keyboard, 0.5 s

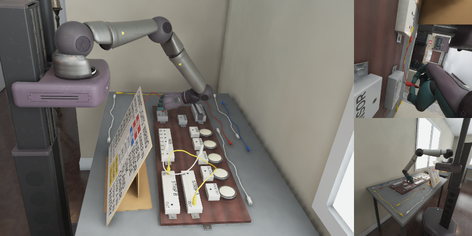R -37 634 1334, -51 51 69, -81 -1 -58, 1, tips 18 35 106, 19 56 108, 7 45 63, -10 43 56, -22 42 51. Base. Camera 1510, 3 46 89, 100 -6 0

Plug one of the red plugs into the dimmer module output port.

> x1
